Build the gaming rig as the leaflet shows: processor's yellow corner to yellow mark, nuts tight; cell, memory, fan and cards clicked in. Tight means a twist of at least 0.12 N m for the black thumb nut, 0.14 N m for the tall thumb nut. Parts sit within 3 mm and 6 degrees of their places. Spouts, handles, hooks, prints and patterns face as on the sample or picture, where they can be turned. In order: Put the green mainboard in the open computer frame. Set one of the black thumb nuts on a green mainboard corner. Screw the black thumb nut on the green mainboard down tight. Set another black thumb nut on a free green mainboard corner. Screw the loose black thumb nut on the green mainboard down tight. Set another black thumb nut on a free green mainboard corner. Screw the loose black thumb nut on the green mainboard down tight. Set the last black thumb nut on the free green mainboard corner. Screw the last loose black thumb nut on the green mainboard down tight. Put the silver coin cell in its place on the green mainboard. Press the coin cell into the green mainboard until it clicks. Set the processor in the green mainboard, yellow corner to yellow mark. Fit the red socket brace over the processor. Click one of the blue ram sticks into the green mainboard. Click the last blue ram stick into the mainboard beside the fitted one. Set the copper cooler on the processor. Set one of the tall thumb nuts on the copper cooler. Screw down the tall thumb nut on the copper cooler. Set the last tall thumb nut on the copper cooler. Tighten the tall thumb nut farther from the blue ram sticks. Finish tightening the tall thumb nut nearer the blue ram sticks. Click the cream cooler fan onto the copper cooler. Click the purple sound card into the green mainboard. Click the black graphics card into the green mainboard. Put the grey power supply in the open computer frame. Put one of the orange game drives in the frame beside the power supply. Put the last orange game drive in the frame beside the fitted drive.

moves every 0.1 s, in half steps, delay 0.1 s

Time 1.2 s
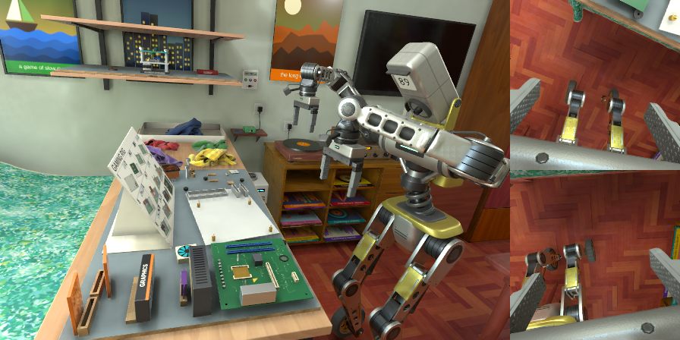C522 R552562545500600500459500591110e594516603 L564577440500600500459500591110e625540406

hold
B500500494
B500500482
B500500471
L499500503 B500500470
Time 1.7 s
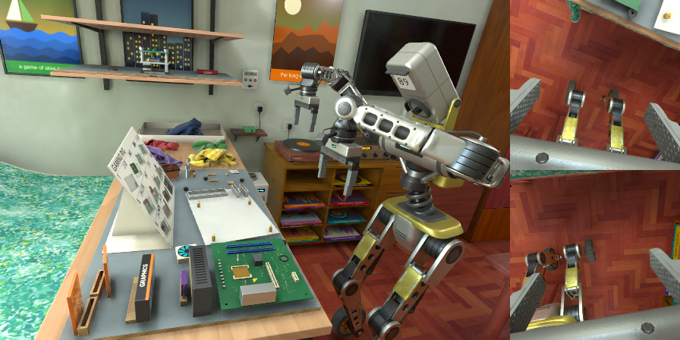C522 R554562550500600500463500593110e599516606 L560577444500600500463500593110e620540408

R501500502 B500500482
B505500495
B515500501
R497502497 L498502496 B528500501
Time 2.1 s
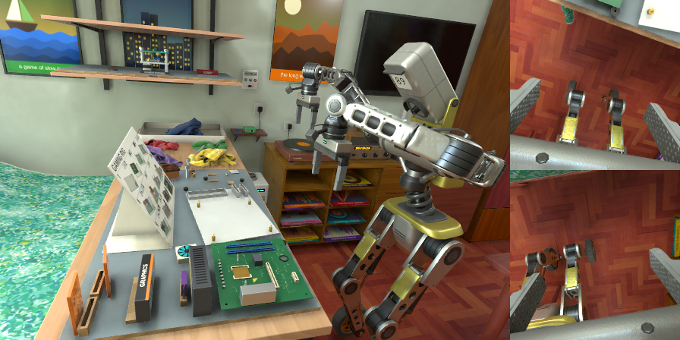C522 R554561553500600500466500594110e600516607 L556577447500600500466500594110e614540409

B540500500
B550500499
B558500499
B563500500
